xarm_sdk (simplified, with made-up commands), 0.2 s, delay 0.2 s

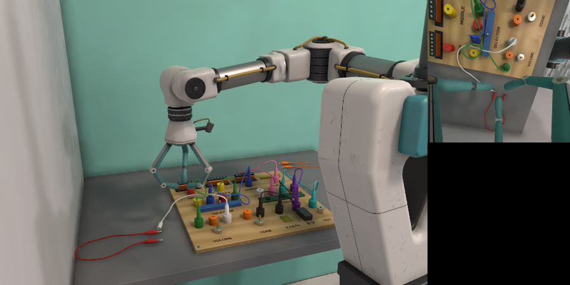R 510 142 105, -1 0 -100, -89 45 1, 25, tips 0 -19 167, 16 9 167, -17 10 168. Base. Camera -262 416 516, 86 -40 -31, -43 -90 -1
arm.set_servo_cartesian([509.9, 142.1, 105.1, 179.5, -0.4, -116.6])
arm.set_gripper_position(122)
arm.move_thumb(0.0, -18.6, 167.5)
arm.move_index(16.5, 9.4, 167.4)
arm.move_middle(-16.6, 9.5, 167.6)
base.move(0.0, 0.0, 0.0)

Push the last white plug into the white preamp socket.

arm.set_servo_cartesian([518.7, 166.2, 100.5, 179.8, 0.0, -81.2])
arm.set_gripper_position(121)
arm.move_thumb(0.0, -19.2, 167.6)
arm.move_index(16.3, 9.2, 167.3)
arm.move_middle(-17.0, 10.0, 168.1)
base.move(0.0, -0.1, 0.0)
